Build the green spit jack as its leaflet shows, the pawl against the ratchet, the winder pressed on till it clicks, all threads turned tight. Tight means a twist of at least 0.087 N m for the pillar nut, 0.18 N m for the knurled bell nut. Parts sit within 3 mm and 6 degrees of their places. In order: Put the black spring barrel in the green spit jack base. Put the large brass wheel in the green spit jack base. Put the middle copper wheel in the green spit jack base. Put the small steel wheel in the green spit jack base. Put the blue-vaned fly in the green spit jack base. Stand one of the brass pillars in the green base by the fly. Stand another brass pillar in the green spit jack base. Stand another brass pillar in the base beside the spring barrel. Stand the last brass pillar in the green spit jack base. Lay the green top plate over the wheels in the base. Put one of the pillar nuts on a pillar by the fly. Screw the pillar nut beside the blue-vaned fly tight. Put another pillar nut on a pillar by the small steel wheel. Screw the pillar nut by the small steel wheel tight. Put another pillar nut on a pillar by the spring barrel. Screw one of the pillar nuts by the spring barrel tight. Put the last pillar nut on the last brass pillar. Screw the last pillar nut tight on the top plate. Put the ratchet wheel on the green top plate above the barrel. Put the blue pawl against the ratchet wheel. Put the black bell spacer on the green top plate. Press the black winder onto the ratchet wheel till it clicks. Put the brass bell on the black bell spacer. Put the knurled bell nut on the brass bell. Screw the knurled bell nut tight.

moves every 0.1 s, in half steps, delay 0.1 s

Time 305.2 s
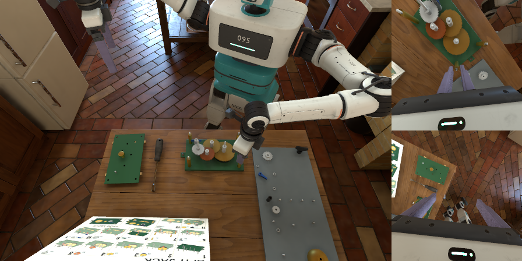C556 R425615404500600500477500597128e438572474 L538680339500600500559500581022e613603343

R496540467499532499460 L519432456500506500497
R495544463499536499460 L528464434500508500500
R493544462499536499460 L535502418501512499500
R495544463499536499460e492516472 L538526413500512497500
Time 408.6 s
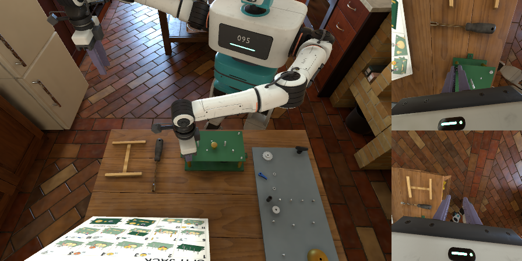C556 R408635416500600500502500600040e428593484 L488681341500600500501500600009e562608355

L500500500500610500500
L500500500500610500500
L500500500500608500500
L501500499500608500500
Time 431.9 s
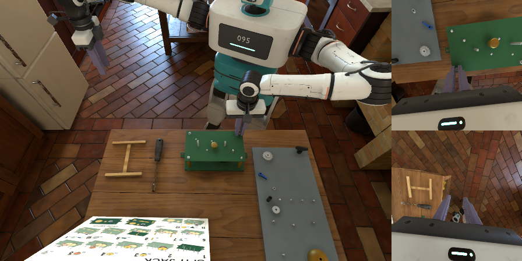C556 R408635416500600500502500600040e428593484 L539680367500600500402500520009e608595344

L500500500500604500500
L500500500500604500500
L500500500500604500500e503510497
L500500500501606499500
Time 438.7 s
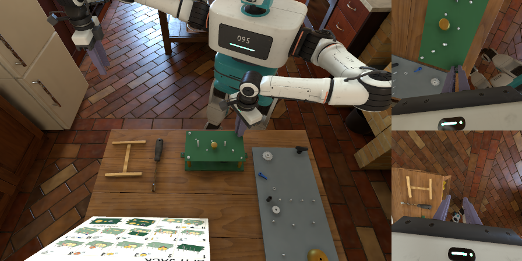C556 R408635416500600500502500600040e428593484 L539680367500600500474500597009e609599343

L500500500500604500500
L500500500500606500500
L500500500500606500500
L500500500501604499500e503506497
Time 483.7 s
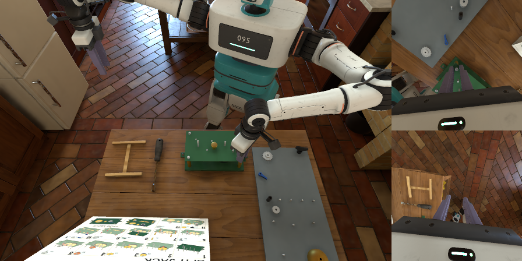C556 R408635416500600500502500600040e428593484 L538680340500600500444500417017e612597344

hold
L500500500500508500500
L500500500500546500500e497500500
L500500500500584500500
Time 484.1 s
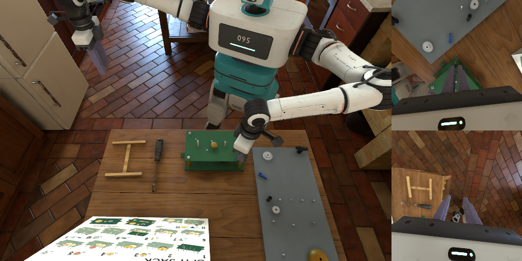C556 R408635416500600500502500600040e428593484 L538680340500600500441500419009e612597344

L500500500500600500500
L500500500500604500500
L500500500500606500500
L500500500500606500500e499506499
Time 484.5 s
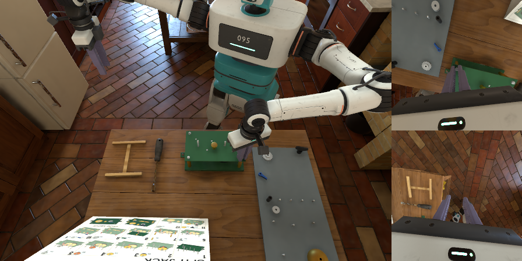C556 R408635416500600500502500600040e428593484 L538680340500600500401500483009e612600343

L500500500500604500500
L500500500500604500500
L500500500500604500500
L500500500500606500500
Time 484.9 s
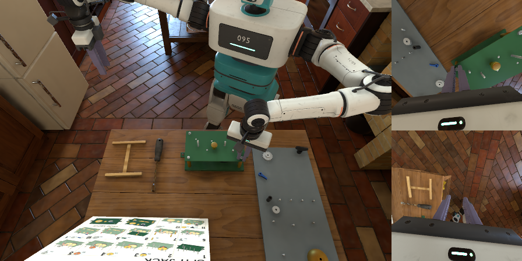C556 R408635416500600500502500600040e428593484 L538680340500600500419500559009e612602343

L500500500500606500500e501506499
L500500500500604500500
L500500500500604500500
L500500500500606500500
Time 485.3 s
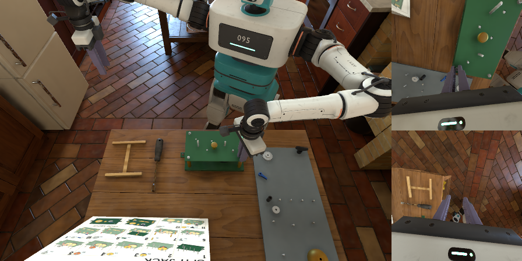C556 R408635416500600500502500600040e428593484 L538680340500600500487500599009e613604342

L500500500500606500500e500502500
L500500500500604500500
L500500500500604500500
L500500500500604500500
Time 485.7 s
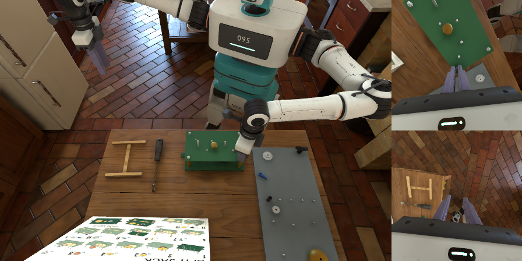C556 R408635416500600500502500600040e428593484 L538680340500600500562500578009e613606342

L500500500500604500500
L500500500500606500500e497500500
L500500500501606499500
L500500500500604500500
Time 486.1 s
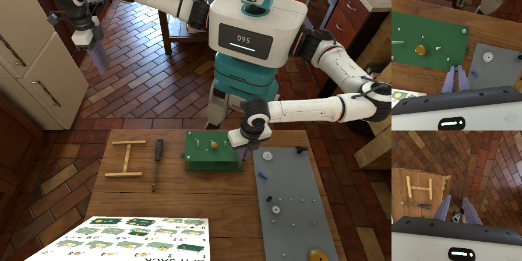C556 R408635416500600500502500600040e428593484 L538680340500600500600500509009e613607342

L500500500500604500500
L500500500499606499500
L500500500500606500500
L500500500500598500510e500500500
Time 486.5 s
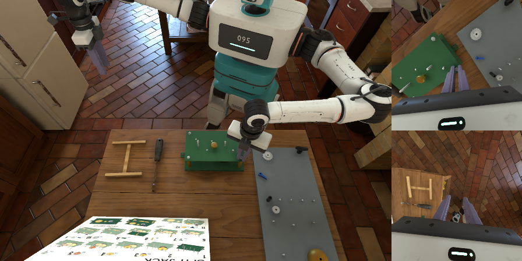C556 R408635416500600500502500600040e428593484 L538680340500600500575500434009e613609342

L500500500500560500509
L500500500500520500500
hold
hold
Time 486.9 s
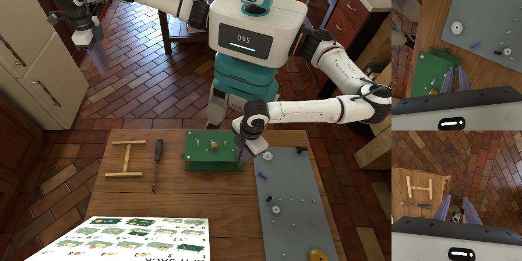C556 R408635416500600500502500600040e428593484 L538680340500600500547500412019e613608342

hold
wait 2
L500500500500456500500
L500500500500410500500
L500500500500396500500
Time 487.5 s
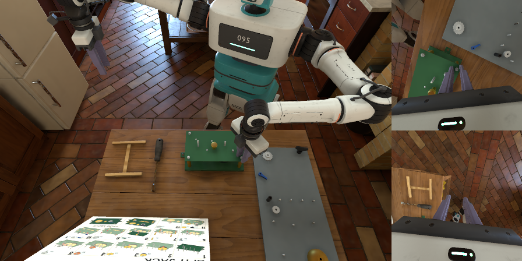C556 R408635416500600500502500600040e428593484 L538680340500600500566500425018e613608342

L500500500500396500500e499490501
L500500500500396500500
L500500500500394500500
L500500500500394500500
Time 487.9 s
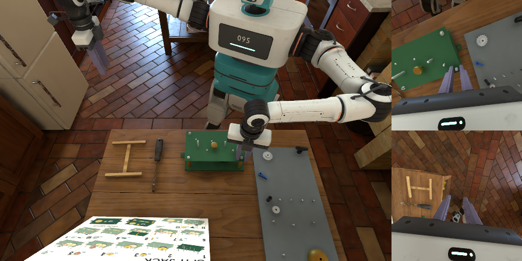C556 R408635416500600500502500600040e428593484 L538680340500600500600500495018e613607342

L499500499500396500500
L499500499500396500500e499490501
L500500500500394500500
L501500501500394500500
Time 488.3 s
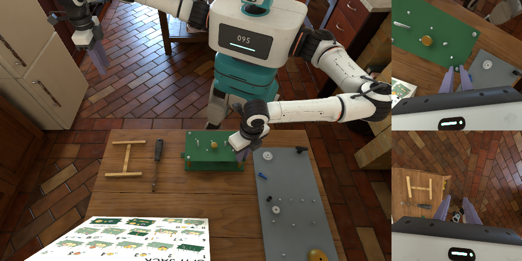C556 R408635416500600500502500600040e428593484 L538680339500600500572500569018e613605342

L499500501499396501500
L500500500499396501500e500486503
L500500500500396500500
L500500500500394500500
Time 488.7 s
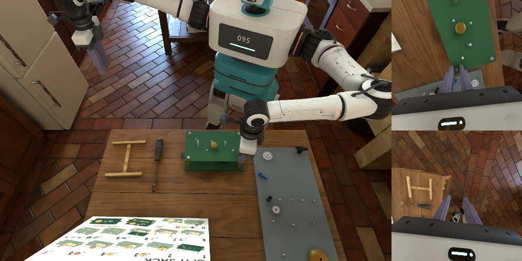C556 R408635416500600500502500600040e428593484 L538680340500600499501501600018e612603342

L500500500500394500500
L500500500500396500500
L500500500500396500500e500486503
L500500500500394500500
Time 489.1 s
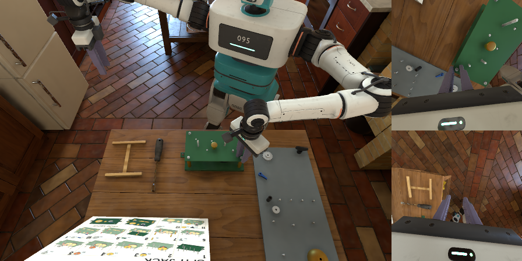C556 R408635416500600500502500600040e428593484 L538680340500600500436500577018e612603343

L500500500500394500500
L500500500500396500500
L500500500500396500500
L500500500500394500500
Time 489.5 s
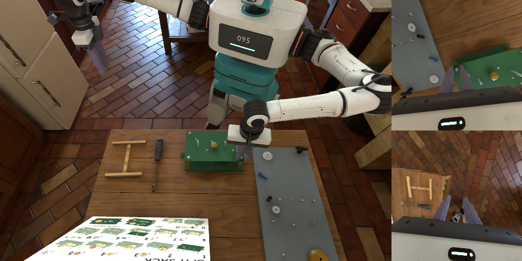C556 R408635416500600500502500600040e428593484 L538680340500600500400500507018e612600343

L500500500500394500500e499482504
L500500500500396500500
L500500500500404500482
L500500500500440500500
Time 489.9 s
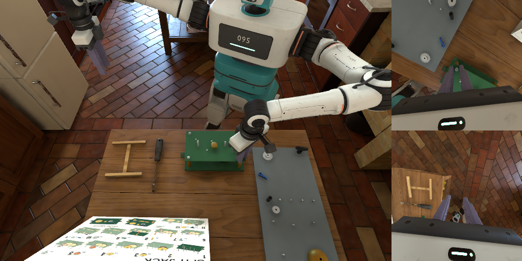C556 R408635416500600500502500600040e428593484 L538680339500600500433500426018e612597344

hold
L500500500500498500500
L500500500500506500500
L500500500500544500500
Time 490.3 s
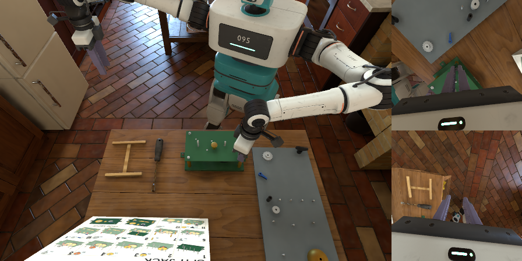C556 R408635416500600500502500600040e428593484 L538680340500600500447500415009e612597344

L500500500500584500500
L500500500500602500500
L500500500500606500500
L500500500500606500500e501506499
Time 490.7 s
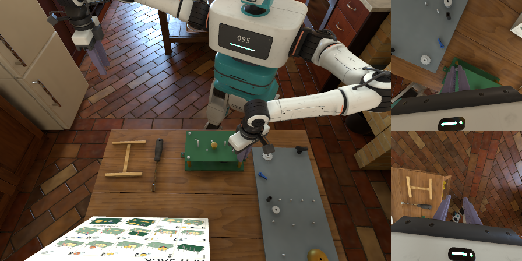C556 R408635416500600500502500600040e428593484 L538680340500600500407500463009e612600343

L500500500500604500500
L500500500500604500500
L500500500500606500500
L500500500500606500500
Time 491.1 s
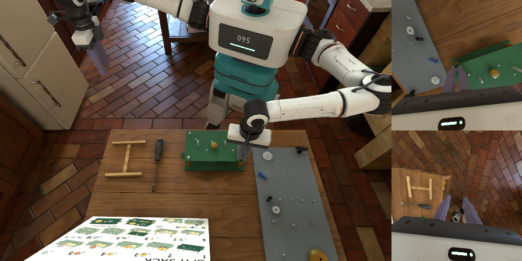C556 R408635416500600500502500600040e428593484 L538680340500600500409500542009e612602343

L500500500500604500500e504506499
L500500500500604500500
L500500500500606500500
L500500500500606500500e503502500
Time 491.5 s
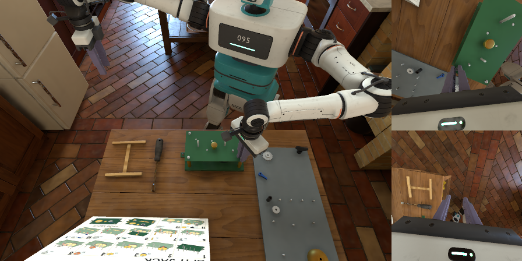C556 R408635416500600500502500600040e428593484 L538680340500600500467501594009e612604342

L500500500500604500500
L500500500500604500500
L500500500500606500500
L500500500500606500500
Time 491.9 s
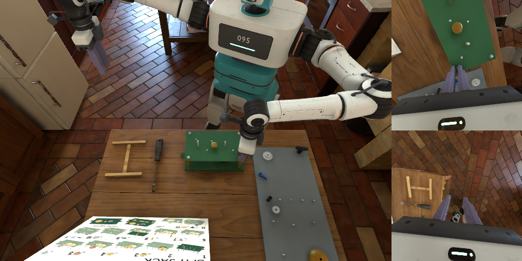C556 R408635416500600500502500600040e428593484 L538680340500600499545501589009e613605342

L500500500500604500500
L500500500500604500500e500500500
L500500500501606499500
L500500500500606500500
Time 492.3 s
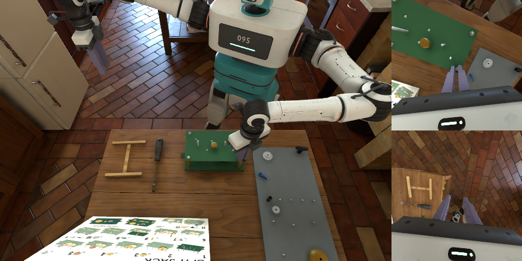C556 R408635416500600500502500600040e428593484 L538680340500600500596500529009e613607342

L500500500500604500500
L500500500500604500500
L500500500500606500500e497500500
L500500500500606500500
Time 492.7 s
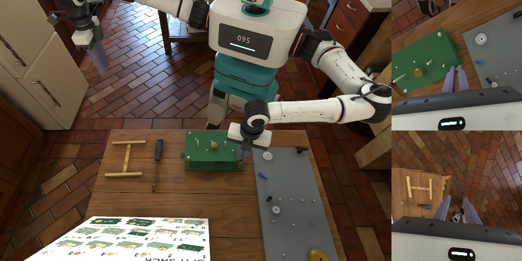C556 R408635416500600500502500600040e428593484 L538680340500600500587500451009e613608342

L500500500499598499510
L500500500499560499509
L500500500500520500500
hold
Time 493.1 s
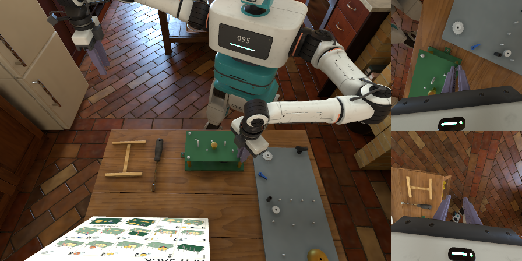C556 R408635416500600500502500600040e428593484 L538680340500600500547500411019e613609342

L500500500500500500500
hold
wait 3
L500500500500456500500
L501500499500410500500
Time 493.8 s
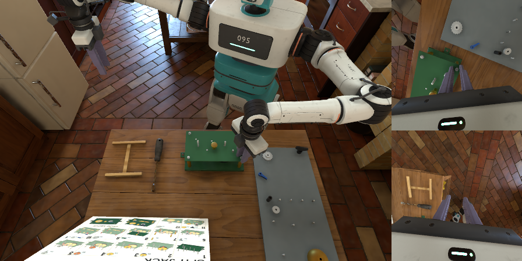C556 R408635416500600500502500600040e428593484 L538680340500600500550500414018e613609342

L501500499500396500500e501490501
L500500500500394500500
L499500501500394500500
L500500500500396500500
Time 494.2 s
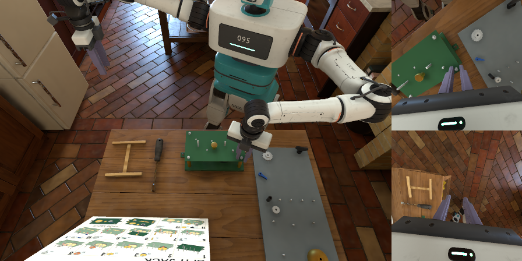C556 R408635416500600500502500600040e428593484 L538680340500600500597500475018e613607342

L500500500500396500500
L500500500500394500500e501490501
L499500501499394501500
L500500500500396500500
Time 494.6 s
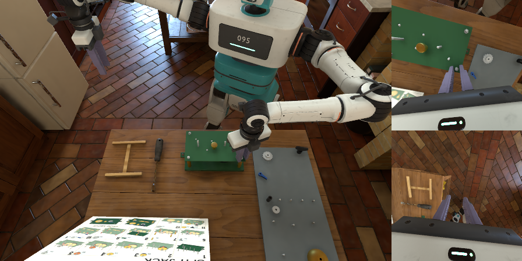C556 R408635416500600500502500600040e428593484 L538680339500600500585500553018e613606342

L500500500500396500500
L499498499500394500500e499490501
L500498500499396501500
L500500500499396501500
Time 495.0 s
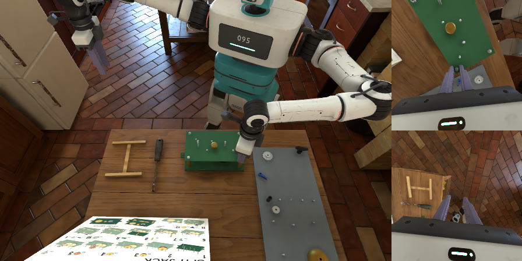C556 R408635416500600500502500600040e428593484 L538680339500600500521500598018e613604342

L500502500500394500500e499492501
L500500500500394500500
L500500500500396500500
L500500500500396500500e500488503
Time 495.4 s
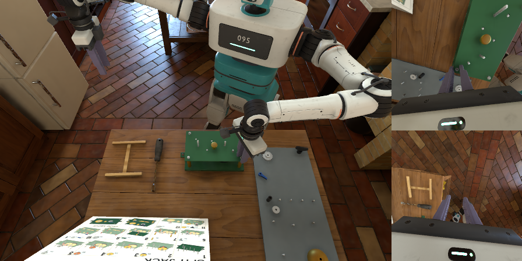C556 R408635416500600500502500600040e428593484 L538680340500600500444501583018e612603342

L500500500500394500500
L500500500500394500500
L500500500500396500500
L500500500500396500500
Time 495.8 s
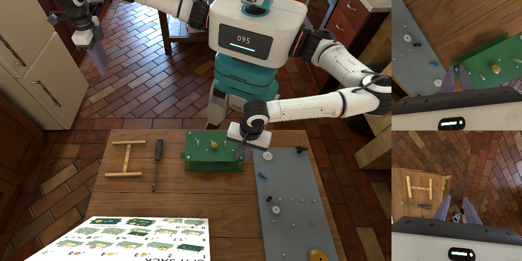C556 R408635416500600500502500600040e428593484 L538680339500600500401500517018e612601343

L500500500500394500500e497486503
L500500500500394500500
L500500500500396500500
L500500500500404500482
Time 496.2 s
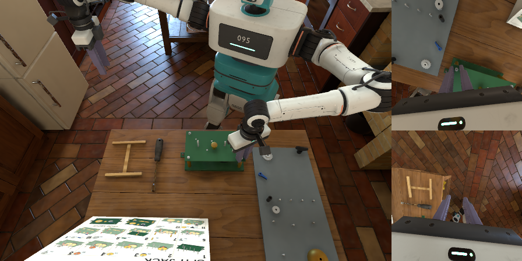C556 R408635416500600500502500600040e428593484 L538680339500600500420500440018e612599343

L500498500500440500500
hold
L500500500500498500500
L500500500500506500500
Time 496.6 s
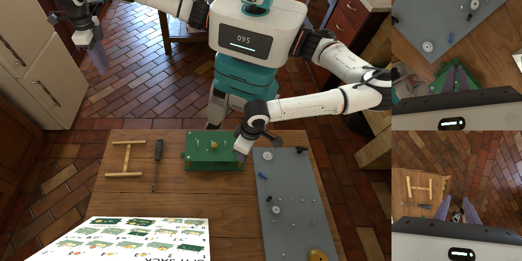C556 R408635416500600500502500600040e428593484 L538680340500600500446500416009e612598344

L500502500500544500500
L500502500500584500500e501506499
L500502500500602500500
L500502500500606500500
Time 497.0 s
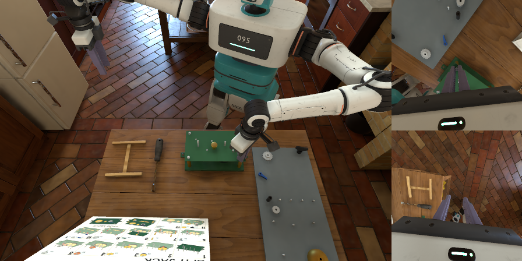C556 R408635416500600500502500600040e428593484 L538680340500600500416500446009e612599343

L500502500500606500500
L500502500500604500500e501506499
L500502500500604500500
L500502500500606500500
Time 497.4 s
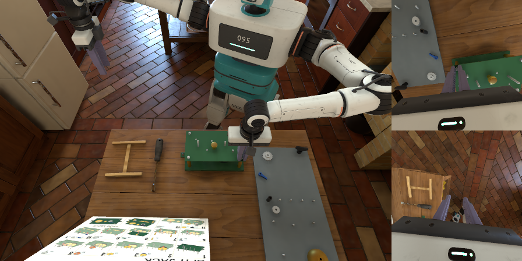C556 R408635416500600500502500600040e428593484 L538680340500600500403500523009e612601343

L500502500500606500500
L500502500500604500500
L500502500500604500500e501506499
L500502500500606500500
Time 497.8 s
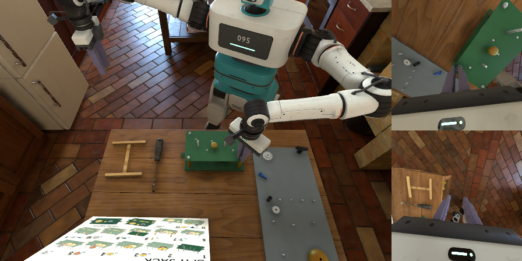C556 R408635416500600500502500600040e428593484 L538680340500600500449500586009e612603342

L500502500500606500500
L500502500500604500500
L501502499500604500500e500504500
L501502499500604500500
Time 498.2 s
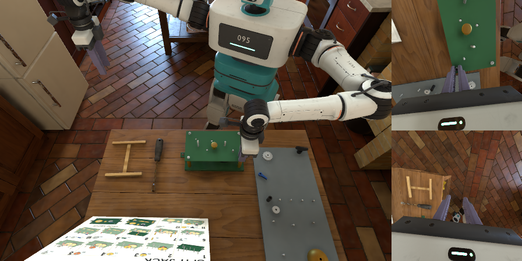C556 R408635416500600500502500600040e428593484 L538680340500600500527500596009e613605342

L501502499500606500500
L501502499500606500500
L501502499500604500500e499506499
L501502499499604499500
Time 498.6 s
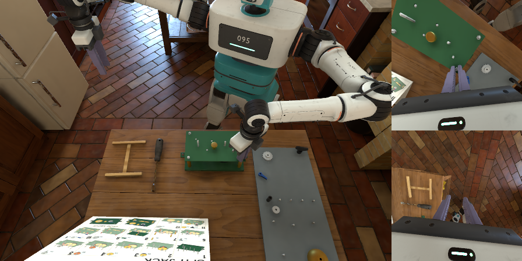C556 R408635416500600500502500600040e428593484 L538680340499600500588501547009e613607342

L501502499499604499500
L501502499500606500500
L500502500500606500500e497502500
L499502499499604499500
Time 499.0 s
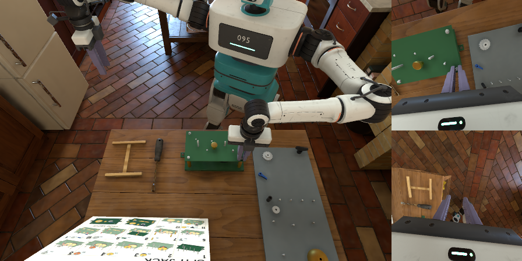C556 R408635416500600500502500600040e428593484 L538680340500600500595500469009e613608342

L499502499499604499500
L501502499500598500510
L501502499500560500509
L500502500500520500500
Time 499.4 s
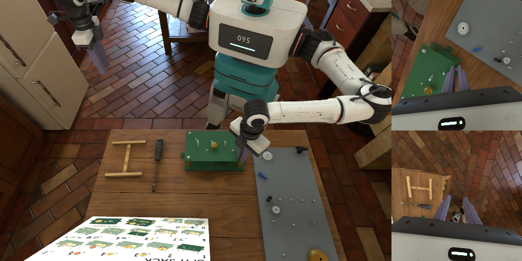C556 R408635416500600500502500600040e428593484 L538680340500600500550500413009e613609342

L499502499500504500500
hold
hold
L500500500
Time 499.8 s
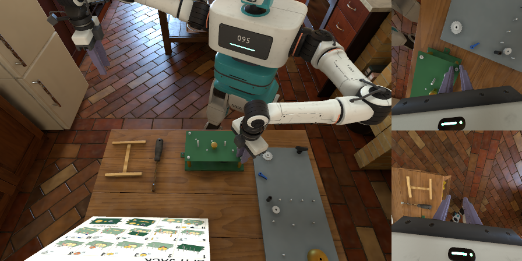C556 R408635416500600500502500600040e428593484 L538681339500600500546500411018e613610342

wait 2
L500498500500454500500e501488501
L500498500500410500500
L500498500500396500500
L501500501500396500500
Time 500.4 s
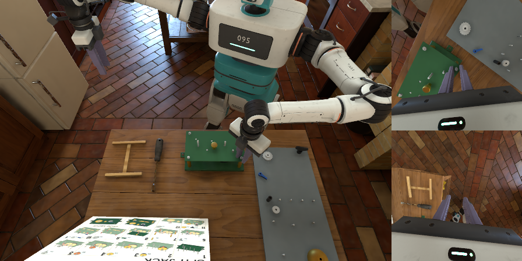C556 R408635416500600500502500600040e428593484 L538680339500600500579500439018e613608342

L500500500500396500500
L500500500500394500500
L499500501500394500500e499490501
L499500501500396500500
